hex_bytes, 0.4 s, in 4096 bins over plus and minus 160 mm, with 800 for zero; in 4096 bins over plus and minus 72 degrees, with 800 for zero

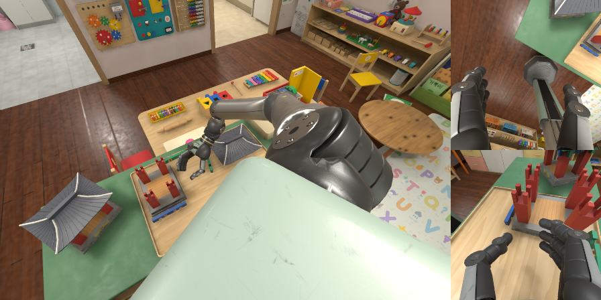R -161 732 423, -53 58 -62, -77 -2 64, 45, tips 0 -32 145, 23 31 147, 0 31 147, -23 31 147. L -441 391 -94, 0 100 0, 57 0 82, 126, tips 0 76 145, 23 -74 147, 0 -74 147, -23 -74 147. Base. Head -55 53. Camera 834, 0 80 59, 100 0 0

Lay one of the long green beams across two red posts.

5F88AD5EF9BA62963FA278008008008008008008008008008008008007F97FF7FE8008008000008008008008008008008008008008008008008008007FF800800
